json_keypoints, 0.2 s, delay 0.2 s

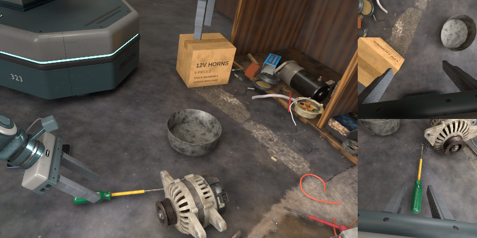R 455 -543 48, 58 34 -74, 50 -86 -1, 50. L 557 -6 294, 0 0 -100, 0 -100 0, 128. Camera 735 -908 627, -19 76 -62, 94 31 10
{"right": {"points": [386.1, -584.1, 136.9, 437.6, -513.1, 47.9, 472.7, -573.5, 47.5]}, "left": {"points": [557.1, -6.6, 414.0, 556.9, -80.4, 293.9, 556.8, 67.6, 294.2]}}

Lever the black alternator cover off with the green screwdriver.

{"right": {"points": [385.6, -585.4, 130.4, 437.1, -514.4, 41.4, 472.2, -574.8, 41.0]}, "left": {"points": [556.9, -6.6, 414.1, 556.8, -80.5, 294.0, 556.8, 67.5, 294.1]}}
